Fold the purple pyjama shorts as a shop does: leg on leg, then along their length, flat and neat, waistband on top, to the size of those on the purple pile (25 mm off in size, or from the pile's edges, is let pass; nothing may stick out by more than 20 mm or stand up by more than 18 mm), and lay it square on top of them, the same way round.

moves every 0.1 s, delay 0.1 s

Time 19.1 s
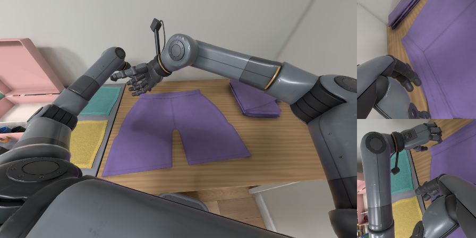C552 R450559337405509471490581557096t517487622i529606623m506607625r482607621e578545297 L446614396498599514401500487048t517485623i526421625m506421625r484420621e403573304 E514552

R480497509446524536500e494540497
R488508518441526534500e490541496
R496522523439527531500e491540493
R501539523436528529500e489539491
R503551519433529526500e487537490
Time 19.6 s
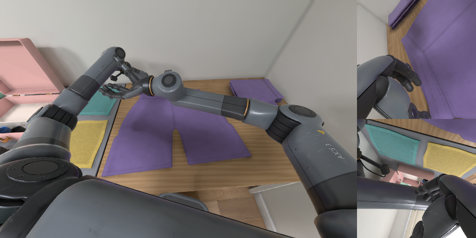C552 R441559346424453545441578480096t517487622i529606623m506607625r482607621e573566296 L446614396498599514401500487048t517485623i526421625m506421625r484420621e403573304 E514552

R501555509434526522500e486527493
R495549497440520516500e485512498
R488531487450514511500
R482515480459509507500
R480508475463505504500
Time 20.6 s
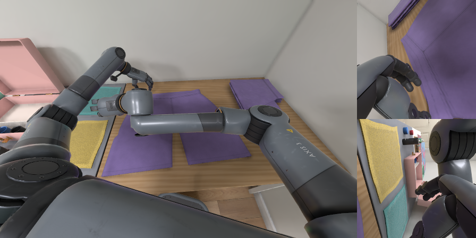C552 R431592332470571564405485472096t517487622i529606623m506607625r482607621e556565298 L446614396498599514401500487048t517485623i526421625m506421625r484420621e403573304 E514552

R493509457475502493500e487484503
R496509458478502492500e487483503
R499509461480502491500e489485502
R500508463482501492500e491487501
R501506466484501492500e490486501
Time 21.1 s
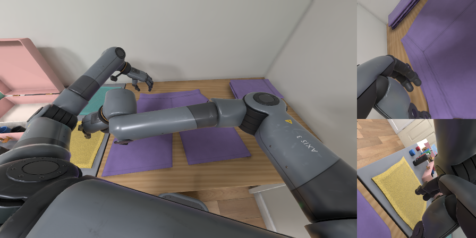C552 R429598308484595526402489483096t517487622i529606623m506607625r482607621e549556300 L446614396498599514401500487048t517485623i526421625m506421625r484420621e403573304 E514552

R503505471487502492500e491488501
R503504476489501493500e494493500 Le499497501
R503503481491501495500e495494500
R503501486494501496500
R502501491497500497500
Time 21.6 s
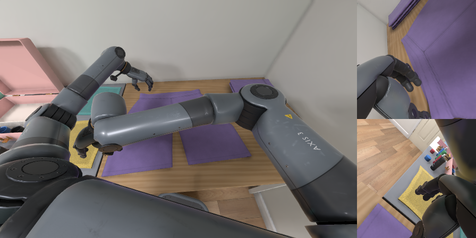C552 R430601292497600503401498487096t517487622i529606623m506607625r482607621e545550300 L446614396498599514401500487048t517485623i526421625m506421625r484420621e402572304 E514552

R501500496
R500500499499500500500
hold
hold
R500501500
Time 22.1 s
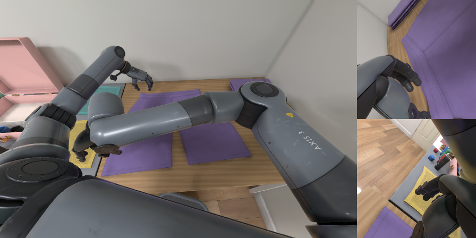C552 R431601290500600500401500487096t517487622i529606623m506607625r482607621e545549300 L446613396498599514401500487048t517485623i526421625m506421625r484420621e402572304 E514552

R500505499t500503501i500499501m500499500r500497500 L500501500499500500500
R500509499t500511503i500494502m500496501r501494500 L500503499498500500500
R500510499t500504501i500496501m500495500r500496500 L501504499498500500500
R501511499t500504501i499493501r500495500 L501504500498500500500
R501511498t500503500m500496500r500495500 L501503500498500500500
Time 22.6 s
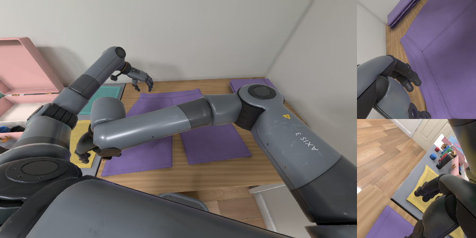C552 R431604289500600500401500487091t517494624i529601625m506603625r482602621e544551300 L447615396498599512401500487048t517485623i526421625m506421625r484420621e403572305 E514552

R500511498t500505500i500496500m500495500 L500503499498500500500
R500511499i500497500r500495500 L500504499498500499500
R500511499t500503500i500497500m500494500r500495500 L500504499498500499500
R500510499t500504500i500497500r500495500 L501503499498500500500
R500511499i500495500m500493500r500495500 L501503499498500500500
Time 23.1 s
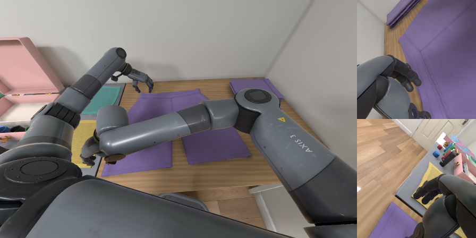C552 R431611288500600500401500487079t517499624i528594625m506596625r483594621e544554300 L447617395499600508401500487048t517485623i526421625m506421625r484420621e405573306 E514552

R500511499t500503500i500497500r500495500 L501504500498500500500
R500510498t500505500i500495500m500494500r500495500 L500504500498500500500
R500511499t500509500i499492500m500495500r500495500 L500503499498500500500
R500511499t499510500i499490500m500493500r500495500 L501503499498500500500
R500511498t499508500i499492500r500495500 L501504500498500500500
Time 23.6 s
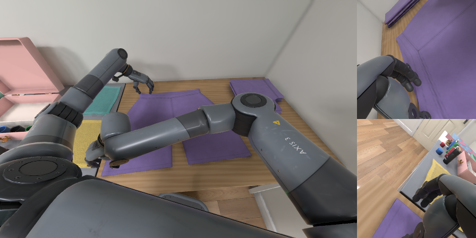C552 R431617288500600500401500487062t517508624i527585625m506587625r484586621e544557299 L447619395499600504401500487048t517485623i526421625m506421625r484420621e406573307 E514552

R500510498t500502500i500497500m500495500r500495500e498501499 L500504500
R500509499t500502500i500498500m500495500r500495500e498495500 L500505499499500499500
R500508500t501504499i500496499m500498499e498495500 L500506499
R500507500t501514498i499490498m500496499e498496500 L500507500
R500506500t500501500i500499500m500499500e497493501 L500506500
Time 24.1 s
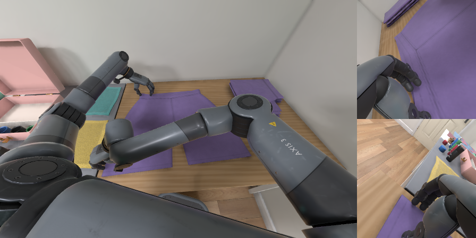C552 R431623288500600500401500487047t517515624i526577625m506580624r485579621e543558299 L447623395500600502401500487048t517485623i526421625m506421625r484420621e408574308 E514552

Ri500503500 L500504500
L500501500
hold
hold
R500503500t500499500 L500502500
R500505500 L500504500
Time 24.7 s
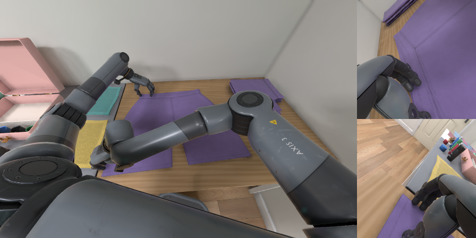C552 R431623288500600500401500487047t517515624i526578624m506579625r485579621e542555299 L447623395500600502401500487048t517485623i526421625m506421625r484420621e408574308 E514552

hold
L500501500
L500501500
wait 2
R501502500500500501500t500499500 L500502500
R501502500500500502500 L500504500
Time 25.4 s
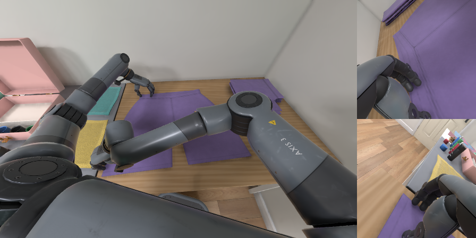C552 R431624288500600500401500487047t517515624i526578624m506579625r485579621e542556299 L447625395500600502401500487048t517485623i526421625m506421625r484420621e408575308 E514552

Lt500501500
hold
hold
Rt501503500i500499500m500499500r500495500 Lt500497500i500502500m500501500r500505500
Rt501511499i500495500m500497500r501494500 Lt500489499i500506499m500503499r501506500
Rt502523496i499488499m500494499 L500502500t501477496i499513498m500506499
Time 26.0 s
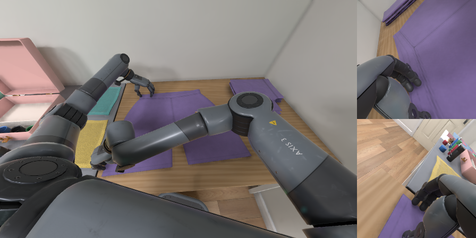C552 R431624288499600500401499487047t516515624i526578624m506579625r485577621e542556299 L447625395501600502401501487047t517485623i526422625m506421625r485423621e408575308 E514552

Rt503534491i499482497m500490498r500497500 Lt503467491i498520496m500510498r500504500
Rt504532489i499482495m500488497r500496500 L499502500t503469489i498520495m500512498r500505500
Rt502516494i499489497m500490498r501493500 Lt502484495i499513497r501507500
Rt500498502i500497500m500495500r501492500 Lt500500501i500505500m500505500r501507500
Rt499494504i500499501r501494500 Lt499504502i500504500r501506500
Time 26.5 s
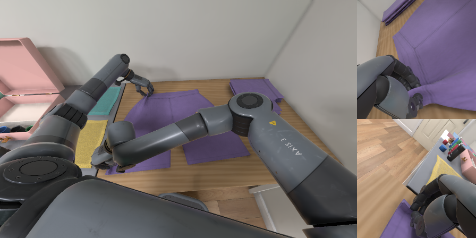C552 R431625288499600500401499487000t519546616i525561622m506565622r485568621e543556299 L447625395500600502401501487003t519455617i525438622m506433623r486432621e408575308 E514552

Rt499490504i500501501m500501501r500498500 Lt499508503i500501500m500501500r500502500
Rt499485505i501507502m500504502r500504500 Lt499514504i500495501m500497501r500497500
Rt499482504i501510502m500507502r499506500 Lt499518505i501491502m500495502r499494500
Rt499484503i501509502r499506500 Lt499516504i501490502m500495502r499494500
Rt499486502i501506501m500505501 Lt499512502i501491502m500496501
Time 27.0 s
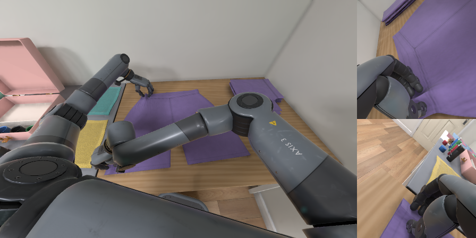C552 R431624288498600500401498487021t518531622i525568624m506569624r485569621e543556299 L447625395500600502401501487022t517472623i525434624m506431624r485431621e408575308 E514552

Rt499488501i500502500m500502500 Lt499508501i501493501
Rm500500499 Lt500506500m500498500
Rt499498501i500498500m500497500r500498500 Lt500502500i500497500m500501500r500502500
Rt500506500i500497500m500498500r501494500 Lt500499500i500499500m500499500
Rt500502500i500498500r500498500 Lt501490498i500504499m500502499r501506500
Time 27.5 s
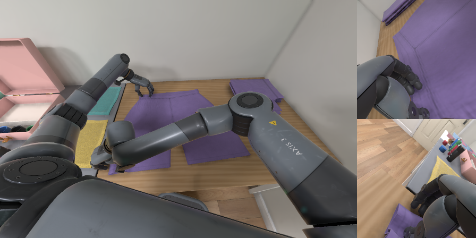C552 R431624288499600500401499487033t517521624i526570625m506570624r485571621e543556300 L447625395500600502401500487034t517479624i526429624m506428625r485429621e408575308 E514552

Rt501506499i500497500m500498500r500497500 Lt502481496i499509498m500504498
Rt500501500i500500501m500499500r500502500 Lt502475493i499513497m500507498
Rt500501500i500501500 Lt502483495i499509498m500505499r500501500
Rt500501500i500499500m500498500r500499500 Li500506499m500504500r500502500
Rt500502500i500496499m500499500r501494500 Lt500498500i500503500r500503500
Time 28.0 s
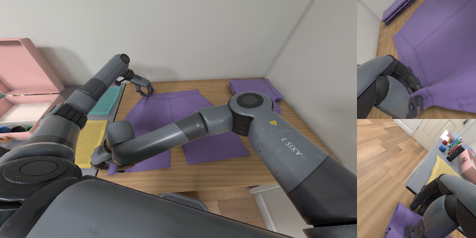C552 R431624287499600500401499487028t517524623i526569625m506569625r485569621e543556299 L447625395500600502401500487005t518458619i525439622m506434623r486435621e408575308 E514552

Rt501508499i499493499m500498500r501493500 Lt500501501i500502500
Rt500501500i500499500m500499500r500499500 Lt499504502i500500501m500501500r500503500
Rt501508498i500496499m500497499r500497500 Lt499504502m500501501
Rt501516495i499492497m500494498r500497500 Lt499504502i500499501r500502500
Rt502525491i499486495m500492497 Lt500501501i500500501m500502500r500502500
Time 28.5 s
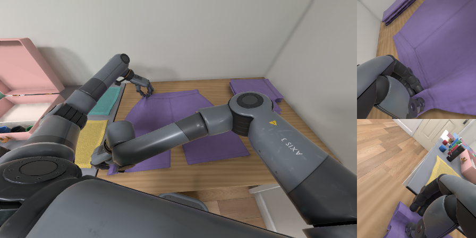C552 R431624288499600500401499487018t517530622i525563624m506566624r486563621e543556299 L447625395500600502401501487008t517462621i525439623m506435624r486439621e408575308 E514552

Rt503525490i499486495m500491497r500498500 Lt500496499i500503499m500503499
Rt502517493i499490497r500498500 Lr500502500
Rt504518492i499487495m500492497r500498500 Lt501491497i500505498m500504499
Rt504516493m500493498r500497500 Lt501489496i500506498m500504499
Rt504520490i499484493m500491497r500497500 Lt502481491i499512496m500507498
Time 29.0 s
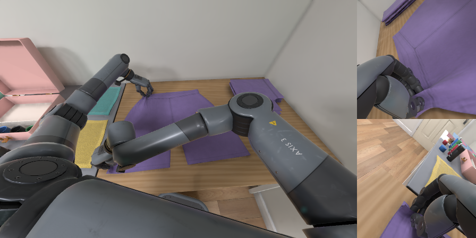C552 R431624288498600500401498487000t517545618i524557623m506560623r486559621e543556299 L447625395500600502401501487003t518459621i525441623m506438623r486441621e408575308 E514552

Rt504521489i499482493m500490496r500497500 Lt504474486i499517493m500509497r500501500
Rt505522489m500489496r500497500 Lt504474486i499518493
Ri498481492 Lm500508497r500501500
Rt505523488i498480492m500489496r500498499 Lt504474486i498519492m500509497r500502500
Rt505524487i498480491m500488495r500498499 Lt505474486i498520492r500502500
Rr500498500 Lm500510496r500502500
Rt505525487i498479491m500488495r500498500 Lt505473485i498521491r500502500
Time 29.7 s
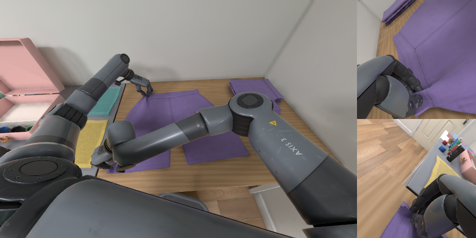C552 R431624288498600500401498487000t516544619i524557624m506559624r487554621e543556299 L447625395500600502401501487000t517455620i525441624m506441624r487444621e408575308 E514552

Lm500510496r500502500
R500501501 Li498521491
R503492501t506526486i498478490m500487495r500498500 L502496500500500501500
R507481501500500500500m500487494 L504489501i498522491
R511474502500500501500t506527485m500487494r500498500 L507485501501500501500t505472484m500510495r500501500
R514472501500500502500i498477489m500487494 L508484501501500502500i498522490
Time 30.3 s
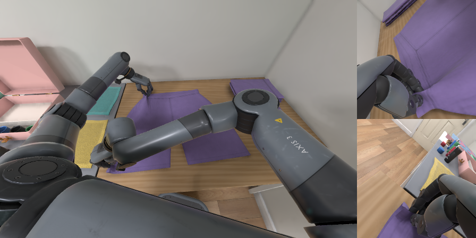C552 R433619288498600500401498487000t516544620i524556625m506558625r487551621e545554300 L448622395499600502401500487000t517455620i525442624m506442624r487446621e408574308 E514552

R514476501t506528485r500499500 L508486501501500502500t505471484i498522490m500510496
R513482501499500501500 L507489501501500501500
R512484502499500501500m500486494r500499500 L507491501501500501500r500501500
R512485502500500501500 L507491501501500501500t505471483i498523489m500511495
R513484501500500502500m500486493 L508491500501500501500
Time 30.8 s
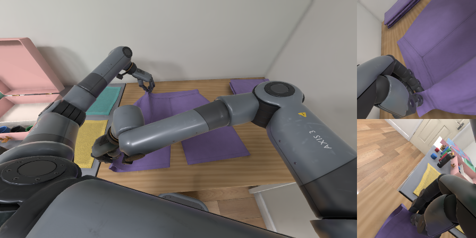C552 R440608289495600499401495487000t516545620i524557625m506558626r487550621e554549301 L452616395497600503401497487000t517455621i525441625m506442624r487447621e408572309 E514552

R515485501t506528484i498476489m500486493r500499500 L508491500501500502500
R516485501499500501500 L509491501501500502500
R515484502500500501500e517490499 L509491501501500501500
R516484502500500502500t506529484e519491498 L509491501501500501500
R517483502m500486493 L509491501501500502500
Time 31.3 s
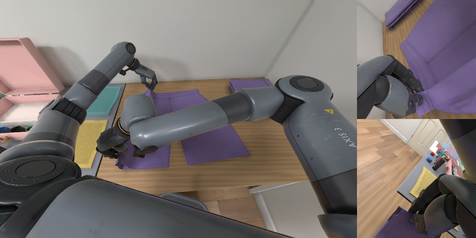C552 R448599290492600499401492487000t516544620i524556625m506557626r487549621e564545300 L457611396494600505401495487000t517455621i525441625m506443624r487448621e409571310 E514552

R519484501499500502500i498476488 L511491501501500502500
R519484502m500485493 L511491501501500502500
R519484503500500502500r500499500 L510490501502500502500
R519484502 L510491500502500502500
R519484502499500502500i498475488 L511491500501501502500
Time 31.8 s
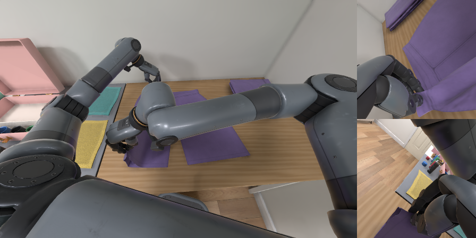C552 R458590291488599499402488487000t516544621i524557625m506557626r487549621e576543298 L462606397490599508401491487000t517455621i525441625m506443624r487448621e411569312 E514552

R520484502 L512491501501501502500
R521485503500500502500t506530483 L512491502502500502500
R520486502500500502500 L511491501502500502500
R519486502 L511491501501500502500
R519485502500499502500 L511492501501500502500
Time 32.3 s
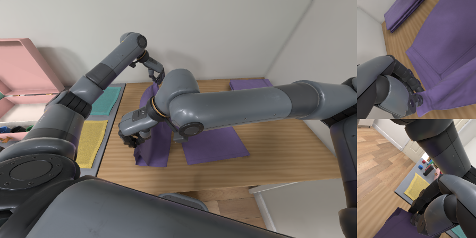C552 R468582292484599498402484487000t516544621i524556625m506557626r487549621e588541293 L468601397486598511402488487000t517455621i525441625m506443624r487448621e413568314 E514552

R520485502 L511492501501500502500
R520486503499500502500e518495487 L511492501501500502500
R520487502499500502500e519497486 L511492501502500503500
R520487502500500502500 L511492501
R519487502 L511493501501501502500
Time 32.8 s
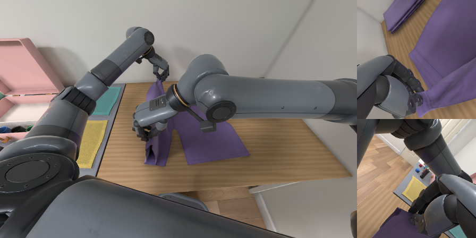C552 R479574294480598498403480487000t516544621i524556625m506557626r487549621e599540286 L474597398482597513402484487000t516455621i525441625m506443624r487448621e417566316 E514552

R519488503499500501500 L510493501501501502500
R518489503499500502500 L510493501502500502500
R518489502 L510494501502500502500
R518489502500500502500 L510493501501500502500
R518489502500500502500 L510493501501500502500
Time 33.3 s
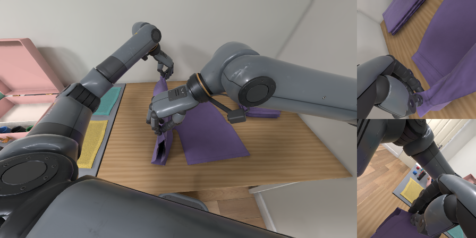C552 R489568295477597497404476487000t516544621i524556625m506557626r487549621e607542278 L479594399478596515403480487000t516455621i525442625m506443624r487448621e421564319 E514552

R518489502499500502500 L510494500501501502500
R518490502 L510494500501501502500
R512493501500500501500 L506496501
L502498501
R500499500 L500500500
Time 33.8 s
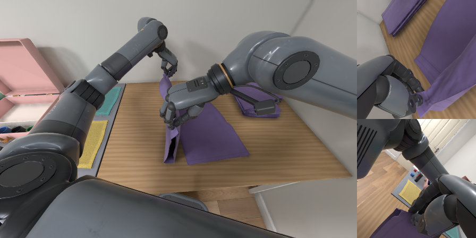C552 R497563296473596497405473487000t516544621i524556625m506557626r487549621e613543271 L484591399476596517403477488000t516455621i525442625m506443624r487448621e424562321 E514552

hold
hold
hold
hold
hold
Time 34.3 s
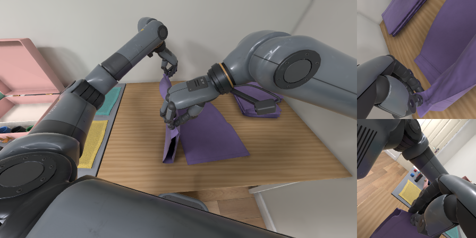C552 R497563296473596497405473487000t516544621i524556625m506557626r487549621e613543271 L484591399476596517403478488000t516455621i525442625m506443624r487448621e425562321 E514552

hold
hold
hold
hold
hold
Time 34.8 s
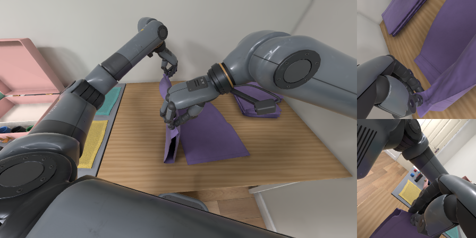C552 R497563296473596497405473487000t516544621i524556625m506557626r487549621e613543271 L484591399476596517403478488000t516455621i525442625m506443624r487448621e425562321 E514552

hold
hold
hold
hold
hold
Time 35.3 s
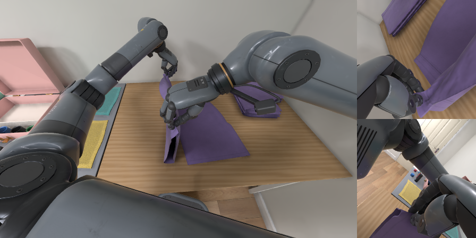C552 R497563296473596497405473487000t516544621i524556625m506557626r487549621e613543271 L484591399476596517403478488000t516455621i525442625m506443624r487448621e425562321 E514552

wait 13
R508504501500500501500 L504502500501500501500
R516509502e510505486 L508504501501500502500
R519510502499500502500e511505483 L511505501501500502500
R519510502 L511505501502500502500e505498503
R518510502500500502500 L510505501502500502500
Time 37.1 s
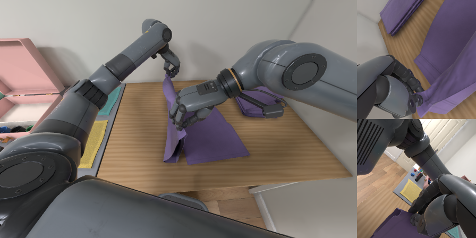C552 R503566297471596496405471487000t516544621i524556625m506557626r487549621e617544266 L487593400473595518404475487000t516455621i525442625m506443624r487448621e426562321 E514552

R518510502500500502500 L510504501501501502500
R518511501 L510507500501501502500
R519511502500500501500 L511506501
R519512502500500502500 L510506501501500502500
R520512502499500502500 L510506501502500503500
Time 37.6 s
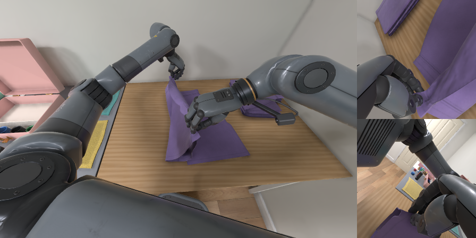C552 R513572298468595496406468487000t516544621i524556625m506557626r487549621e622548256 L492596400470593520405473487000t516455621i525442625m506443624r487448621e430562322 E514552

R520512503499500502500 L511506501502501502500
R520513503 L512506501501501502500
R520513503500500502500 L511507501501501502500
R520513502 L510507502502500502500
R520514502500500502500 L511507501502500502500
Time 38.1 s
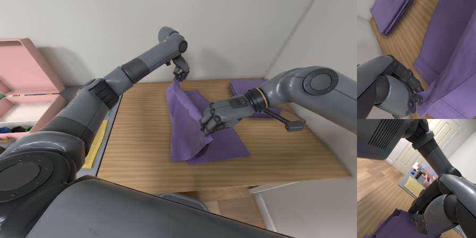C552 R524579300464593495408463488000t516544621i524556625m506557626r487549621e625552247 L498600401467591523406469488000t516455621i525442625m506443624r487448621e435563323 E514552

R519514502 L511507501501501502500
R519514502499500502500 L511507501501501502500
R520514503499500502500 L511507501502501502500
R520515503e502499490 L510508501502500502500
R520515502500500501500 L511508501501500502500
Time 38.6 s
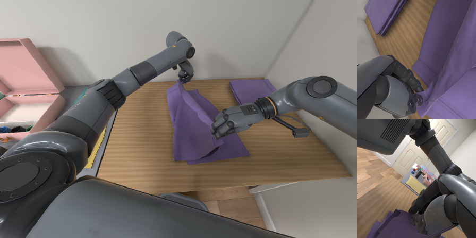C552 R535587301460591495409460488000t516544621i524556625m506557626r487549621e626554239 L504604402463589526407465488000t516455621i525442625m506443624r487448621e441563324 E514552

R519515502500500502500 L510508501501501502500
R519515503500500502500 L510508501501501502500
R518516502499500502500 L510508502501500502500
R518516502499500502500 L510508501502500502500
R517516502 L509508501502501502500
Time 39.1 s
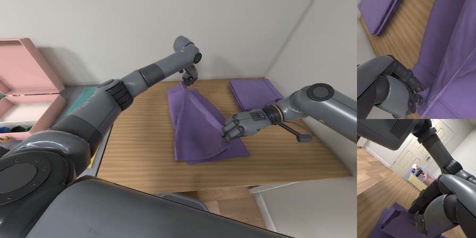C552 R545596303456590494411456489000t515544621i524556625m506557626r487549622e627555234 L510608403460587527408462488000t516455621i525442625m506443624r487448621e447564324 E514552

R516515502500500501500 L509508501
R515515501500500501500 L508508501501501501500
R515515502500500502500 L509509501501501502500
R518519502 L510510501501500502500t506471483
R519522502500500501500 L510511501501500502500
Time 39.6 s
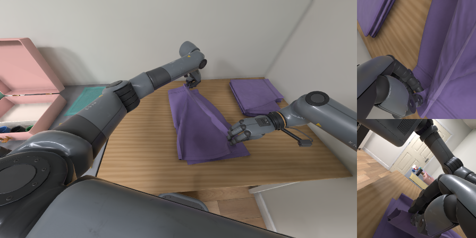C552 R554604304453588494413453488000t515544621i524556625m506557626r487549622e627558232 L515613403458586530409459488000t516455621i525442625m506443624r487448621e453564324 E514552

R512514501500500501500 L506508501
R504504501
R500500500
hold
L500500500
